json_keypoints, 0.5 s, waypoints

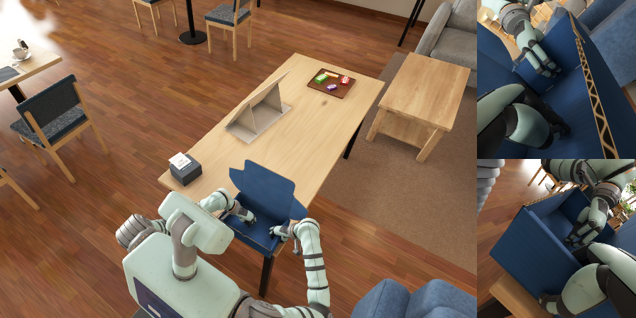R 457 -115 28, 0 3 -100, -1 100 3, 25, tips 13 25 104, 18 62 105, 4 64 105. L 453 25 13, 8 -17 -98, -38 91 -18, 0, tips 10 -40 102, 16 -37 104, 4 -40 103. Base. Camera -91 -295 1195, 54 37 -76, 57 -82 -1
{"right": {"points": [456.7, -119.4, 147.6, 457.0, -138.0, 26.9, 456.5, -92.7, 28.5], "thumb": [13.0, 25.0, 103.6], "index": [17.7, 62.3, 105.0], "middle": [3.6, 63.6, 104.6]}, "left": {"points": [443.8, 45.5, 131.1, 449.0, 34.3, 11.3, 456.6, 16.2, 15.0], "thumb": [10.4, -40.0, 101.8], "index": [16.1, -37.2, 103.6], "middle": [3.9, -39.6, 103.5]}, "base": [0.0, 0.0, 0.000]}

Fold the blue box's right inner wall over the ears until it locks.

{"right": {"points": [458.1, -119.4, 146.6, 458.3, -129.8, 26.2, 457.9, -101.1, 27.2], "thumb": [14.2, 36.5, 100.3], "index": [17.4, 52.1, 103.5], "middle": [3.6, 58.2, 103.6]}, "left": {"points": [446.3, 46.0, 130.5, 451.4, 35.2, 10.6, 459.2, 16.6, 14.4], "thumb": [15.3, -61.4, 89.9], "index": [16.0, -23.5, 95.8], "middle": [4.0, -32.5, 99.5]}}
